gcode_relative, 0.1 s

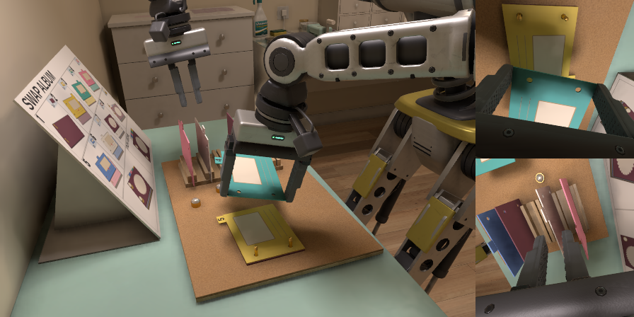R 554 -27 181, -12 11 -99, 98 -14 -13, 19. L 498 202 94, 21 -13 -97, 96 -14 23, 94. Base. Camera 651 676 404, -23 -86 -45, -96 28 -5

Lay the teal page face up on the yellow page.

T1 G91 G1 X5.7 Y-8.2 Z-5.6 A-1.4 B-1.9 C2.3 S18.5
T2 G91 G1 X-1.3 Y3.2 Z-9.2 A1.8 B3.1 C2.6 S88.7
